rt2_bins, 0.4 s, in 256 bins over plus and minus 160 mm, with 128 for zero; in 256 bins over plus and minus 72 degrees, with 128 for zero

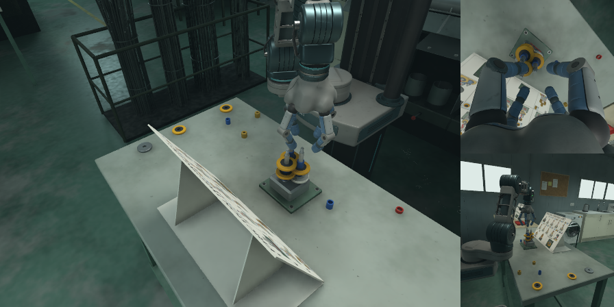R 432 222 1046, 1 1 -100, 13 99 1, 55, tips 0 -37 157, 37 0 157, 0 37 158, -37 0 157. Base. Camera 894 598 1503, -41 -64 -65, -80 59 -6

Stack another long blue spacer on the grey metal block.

0 111 175 77 128 128 89 167 128 128 128 128 128 128 128 128 128 128 128 128 128 128 128
